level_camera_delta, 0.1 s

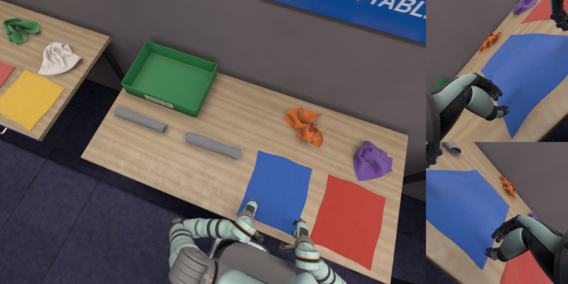R 346 1065 -4, 0 100 1, 39 0 92, 22, tips 13 22 105, 17 57 106, 4 57 105. L 160 1061 74, 2 100 -1, -41 0 -91, 21, tips 13 -23 104, 18 -57 105, 4 -56 105. Base. Camera 1122, 0 94 34, 100 0 0

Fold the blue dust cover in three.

R496504491500500500501t500500500i500500500m500500500 L489506496502497502501t500500500i500500500m500500499 B500500500
